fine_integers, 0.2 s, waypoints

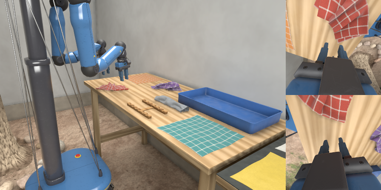R 410 -41 108, 13 1 -99, 96 24 13, 34. L 376 205 105, 13 2 -99, -98 -15 -13, 34. Base. Camera -262 -1316 478, 52 79 -32, 84 -54 1
41049,-4072,10770,18834,23957,1345,3389,37630,20476,10468,-23082,19850,-1295,3364,0,0,0

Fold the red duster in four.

41862,-2812,10770,17568,24974,1191,3389,37521,20308,9868,-23556,19535,-1199,3364,19,57,-1
